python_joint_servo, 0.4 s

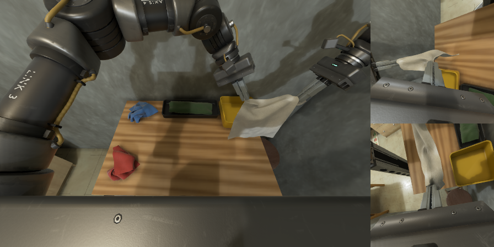R joints 137 58 -132 97 -78 52 41, 442 -395 302, -18 48 -86, 98 -1 -21, 2. L joints 108 -7 -96 74 -46 43 -9, 446 -203 303, -38 -56 -74, 23 72 -66, 2. Torso joints 718. Base. Head 0 55. Camera 122 0 603, 57 0 -82, 0 -100 0
right.servo_j([2.385, 1.007, -2.298, 1.698, -1.361, 0.916, 0.714])
right.gripper.move(0.002)
left.servo_j([1.877, -0.122, -1.673, 1.287, -0.800, 0.749, -0.156])
left.gripper.move(0.002)
torso.move(0.718)
base.move(0.000, 0.000, 0.000)
head.move(0.001, 0.961)

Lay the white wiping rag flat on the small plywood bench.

right.servo_j([2.367, 0.976, -2.328, 1.673, -1.353, 0.913, 0.550])
right.gripper.move(0.003)
left.servo_j([1.865, -0.122, -1.690, 1.272, -0.795, 0.754, -0.176])
left.gripper.move(0.003)
